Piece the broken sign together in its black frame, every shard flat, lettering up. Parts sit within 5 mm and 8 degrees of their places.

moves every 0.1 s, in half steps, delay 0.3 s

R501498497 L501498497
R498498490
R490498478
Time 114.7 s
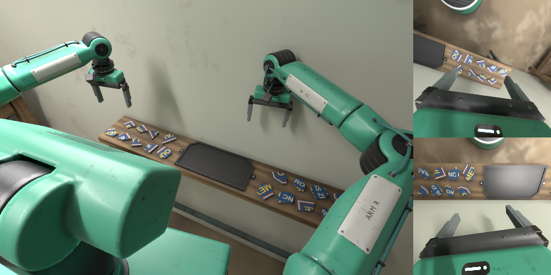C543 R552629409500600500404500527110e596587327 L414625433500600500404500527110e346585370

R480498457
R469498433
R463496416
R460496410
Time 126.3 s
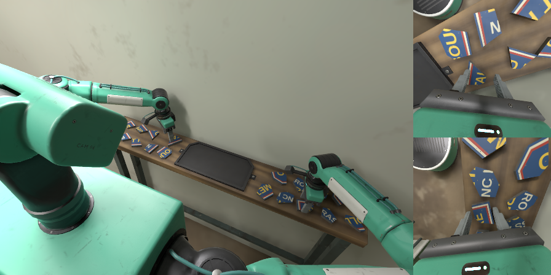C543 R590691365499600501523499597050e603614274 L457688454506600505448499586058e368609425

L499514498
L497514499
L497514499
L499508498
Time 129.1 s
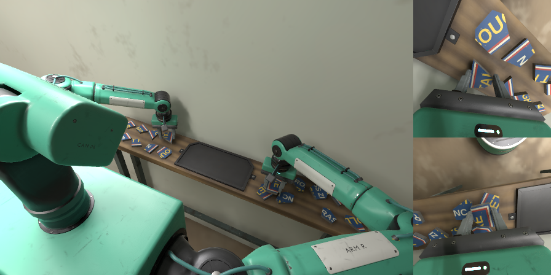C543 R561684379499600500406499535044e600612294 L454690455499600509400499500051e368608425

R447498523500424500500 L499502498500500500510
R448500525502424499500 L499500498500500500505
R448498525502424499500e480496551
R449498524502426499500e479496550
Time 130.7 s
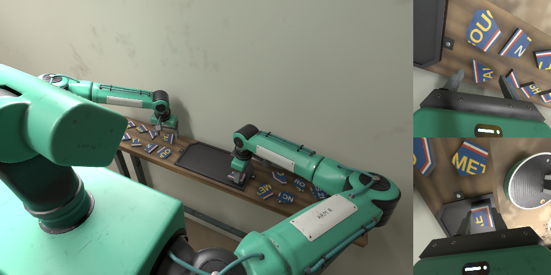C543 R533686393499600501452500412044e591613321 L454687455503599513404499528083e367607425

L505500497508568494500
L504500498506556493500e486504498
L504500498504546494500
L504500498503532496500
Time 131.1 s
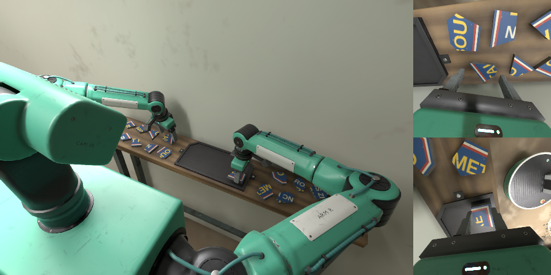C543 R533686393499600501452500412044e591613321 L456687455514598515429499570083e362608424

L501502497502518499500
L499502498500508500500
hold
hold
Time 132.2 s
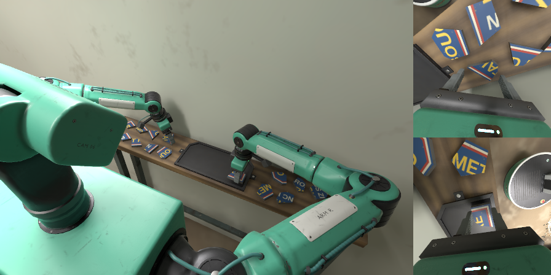C543 R533686393499600501452500412044e591613320 L457688455521597512455499589083e359609423

R500504496499500498500 L499502498
R500510496 L499508498502502499500
R498516496 L499512498
R498518496 L497512499
R502516495 L499510498
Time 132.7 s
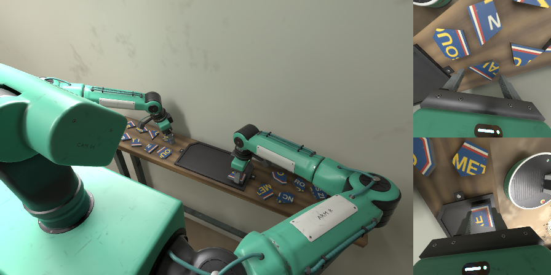C543 R533687392500600500452500412044e591614321 L457688455521597512455499589083e359610423

R503512492 L499506498
R502506495 L499504498
R500502496500500500510 L499502498500500500490
R499498498498500501505
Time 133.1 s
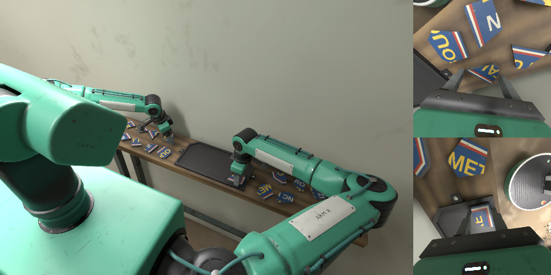C543 R533691392500600500452500412044e591616320 L457691455522597512455499589083e359611423

hold
R499498498500500500500 L501498497500500500494
R501496497 L501496497
R503482496500502500500 L499480498
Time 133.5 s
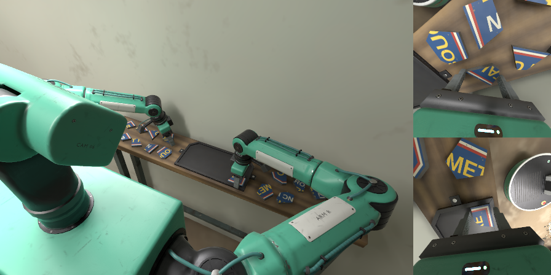C543 R533691392499600500452499412049e591616320 L457692455521597512455499589077e359611423

R511466495500508500500 L505464496499498498500
R541462489503528501500e518480467 L529456486500488500500e523478511
R576470482504550503505e526484443 L560458472500476500500e555478514
R603484474502568504500e531492426 L591472459500464500500e585486520
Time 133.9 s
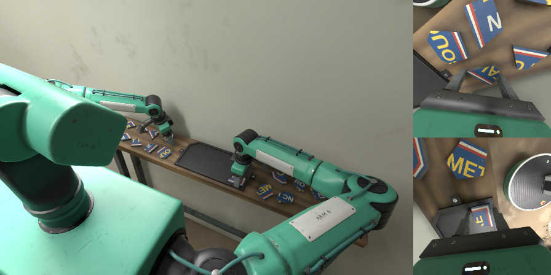C543 R534689391499600499451499413049e591615319 L457689455522597512455499589077e359610423

R615494472504576503500e529500420 L612488452500454500500e611496521
R618498473505580502500e525500422 L620496450502452499500e630500518
R618500473505580502500e521502426 L621498447502452499500e636504511
R616498474505580502500e515502433 L618498446502450499500e637508500
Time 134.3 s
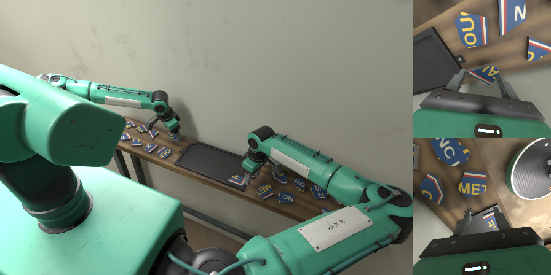C543 R550684388498600502421500438054e598612304 L471683449519597516438500579077e375607427

R614500475505580502500e511502444 L617498447502450499500e640510492
R614498475506578499500e507500450 L618498449500452500500e640510478
R613498473505578497500e506498455 L618498449499452498500e640512469
R613498473505580497500e503498479 L613498449501452497500e637514458
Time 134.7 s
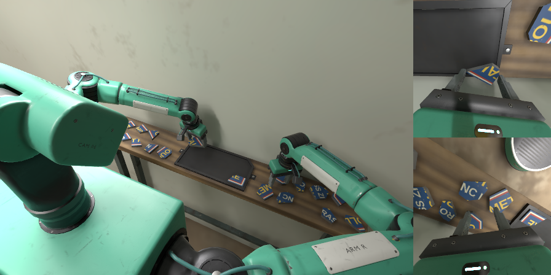C543 R576684383498600507400499492054e601612289 L497683439512597522414499551077e403607427

R613498473503580496500e501502475 L608498452502454499500e630518448
R612496474503578496500e500504482 L591498459502460499500e612518447
R605498475505574496500e501502493 L571502467501470497500e586514453
R590504480502564495500 L542508480501482497500
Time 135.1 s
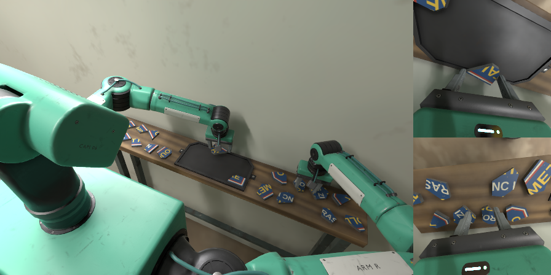C543 R597685378503599510409499542054e602612281 L519683429505597525403499523077e425609421

R570506485502550495500 L520508491501490497500
R541512489501532497500 L505508497
R519516493501516497500
R503512496 L497498499500500500500
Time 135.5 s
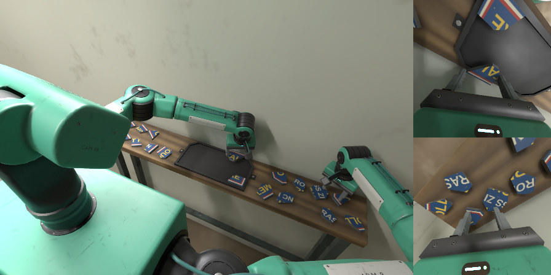C543 R622686373511599507448499585054e602612278 L535684422499597526400500499077e445612411

hold
R497496499
hold
hold
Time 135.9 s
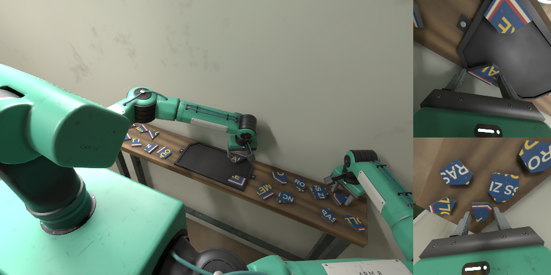C543 R626689372513599507457499590054e602613278 L536686422499597526400500498077e445613411

hold
R496496500 L496496500
hold
R496496502
hold
R497496499
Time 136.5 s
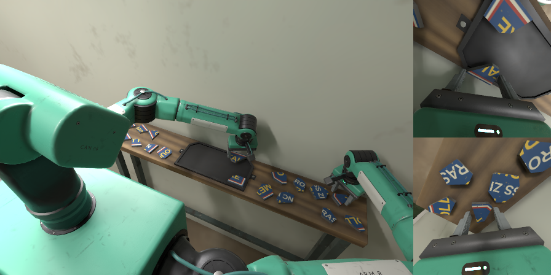C543 R626689372513599507457499590054e602613278 L536685422499597526400500498077e445613411

hold
R497498499 L497500499
R496504502 L496506500498502501500
R496508502 L496512502
R497510499 L498516501
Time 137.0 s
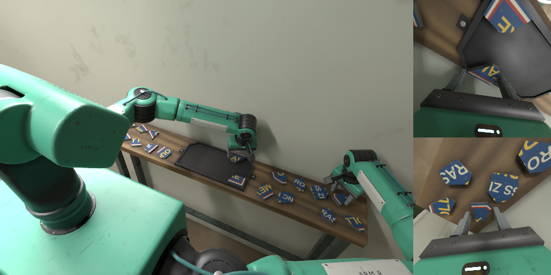C543 R626689373513599507457499590054e602613279 L536685423499597526400500498077e445613411

R497512499 L499516498
R497514499 L500514500
R497512499 L501510502
R497506499
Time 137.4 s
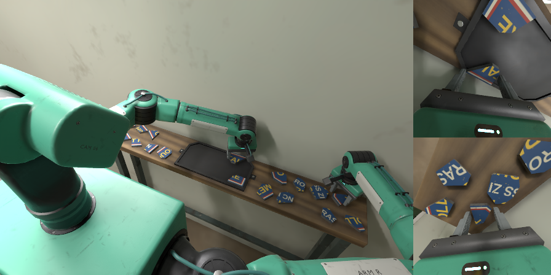C543 R626691373513599507457499590054e602614279 L536689423499597525400499499077e445615411

R497502499499500498490 L497500499502500499510
L497500499502500499505
L497500499500500500500
hold
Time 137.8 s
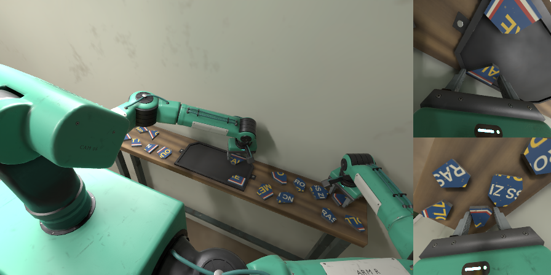C543 R626693373513599507457500590054e602615280 L536691423499597525400499499083e446616410

R497490499 L493488499
R497476499500500500494 L489472501
R485466496500492500500 L468464506500496500500
R462468489500480500500 L433468512500492500500e447476534
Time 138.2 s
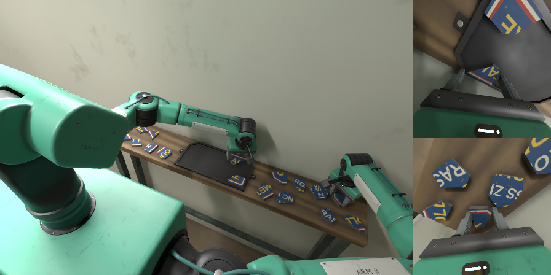C543 R626693373513599506457500590048e602615280 L536690423499597525400499499082e445616411

R434478482500464500500e501490473 L400478527500488500470e420476546
R409488476500448500500e501490464 L382488540500486500500e400484547
R400494472500442500500e500494462 L374496551500484500500e390490543
R403498473501444502500e499500470 L372500551500484500500e390494539
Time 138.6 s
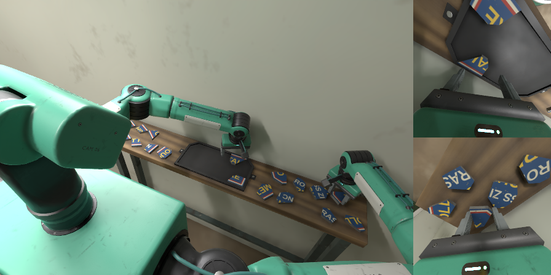C543 R619688371512599508445500583048e603613275 L524684426498597525400499494080e434611418

R416500476501452502500 L372498551500482500500e388492530
R431504480500460500500 L372498551498482501500e391494522
R448512484500470500500 L373498553498482501500e390496514
R469522490500482500500 L371498554501484502500e389496508
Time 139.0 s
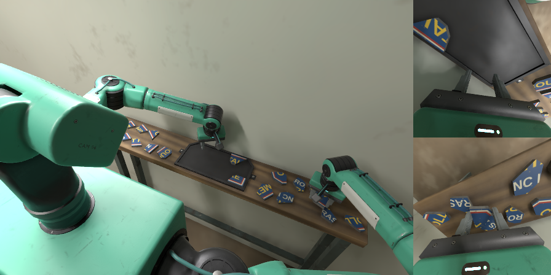C543 R600688366508599513417499555048e602612267 L498684437496597525402500482052e410608426

R485526496500492500500e501506506 L371498554501484502500e392494500
R493518499e500512509 L373498553500484500500e395492494
R497510499 L373498553500482500500e397494489
L374498552500484500500e399498483
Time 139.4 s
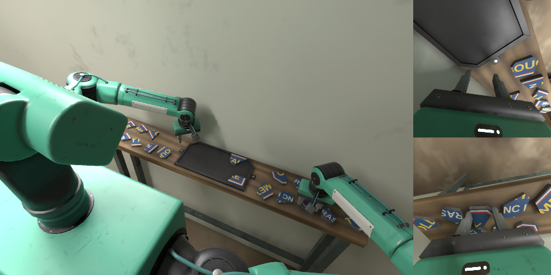C543 R592692364506599514409500542048e602612266 L471684448492597524405500470052e385607428

R499498498500500500510 L388500548500486500500e416504482
R499498498500500500505 L408506543500488500500e440502484
L437512534500490500500e462508489
L466516521e485512496
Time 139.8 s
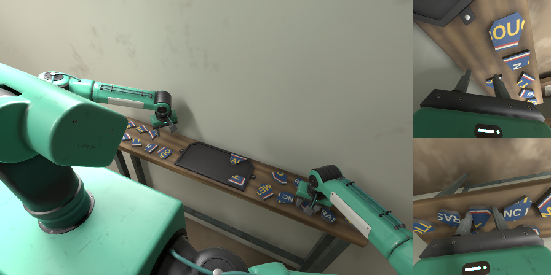C543 R592693363506599514409500542056e602613266 L445684459490597523409500459052e364606424

R499494498e501496506 L486516507501498502500e500510500
R497488499e501504502 Le504504505
R497480499500502500500
R499474498500508500500
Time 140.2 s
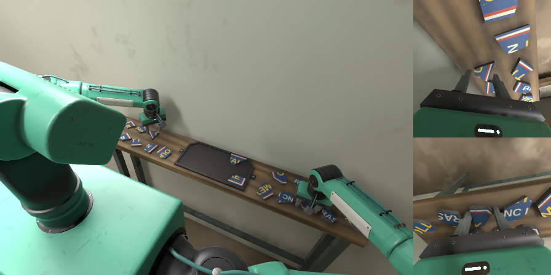C543 R592693363506599514409500542053e602613267 L436687464489597523411500455052e358607423

R500474500500518500500
R498482501498528501500 L497500499
R498490501498540501511
R499494503498550501500
